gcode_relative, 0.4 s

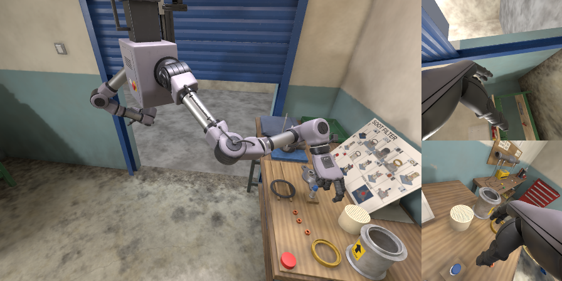R 389 -735 1015, 12 -7 -99, -37 -93 2, 88, tips 16 -5 124, 25 98 125, 5 98 125, -11 40 66, -27 38 59. L -87 463 889, -83 26 -49, -21 -97 -16, 96, tips 15 12 123, 26 -105 124, 5 -106 125, -16 -106 122, -40 -102 103. Base. Camera -248 -934 1543, 45 71 -54, 85 -52 1

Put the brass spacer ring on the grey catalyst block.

T1 G91 G1 X-79.7 Y-64.2 Z-42.8 A2.4 B4.4 C-1.5 S88.0
